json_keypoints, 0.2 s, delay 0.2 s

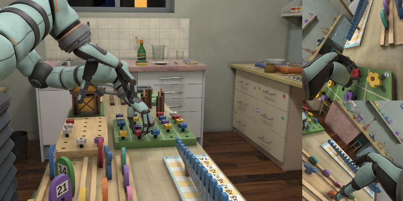R 430 -183 198, 0 0 -100, 100 0 0, 81, tips 13 -10 103, 18 89 104, 3 90 105. L 530 122 25, -1 0 -100, -77 64 1, 20, tips 13 -23 104, 20 -56 105, 5 -56 105. Base. Camera 424 -813 334, 15 96 -22, 99 -15 0
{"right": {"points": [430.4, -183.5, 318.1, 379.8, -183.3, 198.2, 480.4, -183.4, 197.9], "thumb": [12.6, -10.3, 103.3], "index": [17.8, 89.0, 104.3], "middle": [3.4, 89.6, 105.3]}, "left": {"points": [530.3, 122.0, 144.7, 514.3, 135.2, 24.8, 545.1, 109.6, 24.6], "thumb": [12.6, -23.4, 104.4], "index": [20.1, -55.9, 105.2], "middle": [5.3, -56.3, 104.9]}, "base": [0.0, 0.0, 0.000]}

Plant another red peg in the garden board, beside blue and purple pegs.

{"right": {"points": [430.4, -183.4, 318.1, 379.7, -183.2, 198.2, 480.3, -183.3, 197.9]}, "left": {"points": [530.8, 122.6, 144.1, 513.6, 136.8, 24.3, 546.8, 109.3, 24.0], "thumb": [12.5, -21.3, 104.6], "index": [20.1, -57.9, 105.3], "middle": [5.3, -58.4, 105.1]}, "base": [-0.1, 0.1, 0.000]}
